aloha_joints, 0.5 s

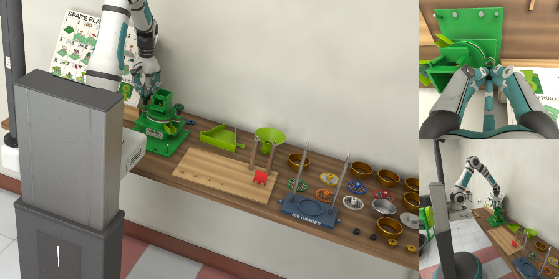R joints -11 21 112 -5 48 -21, 540 76 168, 0 -6 -100, 82 57 -4, 14, tips 0 -15 147, 14 -4 147, 9 12 147, -9 12 146, -14 -5 147. Torso joints 703. Base. Camera -1106 -655 1119, 82 22 -53, 34 -93 13
[-0.185, 0.369, 1.946, -0.082, 0.837, -0.365, 0.09, 0.000, -0.015, 0.147, 0.014, -0.004, 0.147, 0.009, 0.012, 0.147, -0.009, 0.012, 0.146, -0.014, -0.005, 0.147, 0.703, 0.000, 0.000, 0.000]

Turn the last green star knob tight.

[-0.185, 0.367, 1.948, -0.085, 0.836, -1.410, 0.09, 0.000, -0.015, 0.147, 0.014, -0.004, 0.147, 0.009, 0.012, 0.147, -0.009, 0.012, 0.146, -0.014, -0.005, 0.147, 0.703, 0.000, 0.000, 0.000]
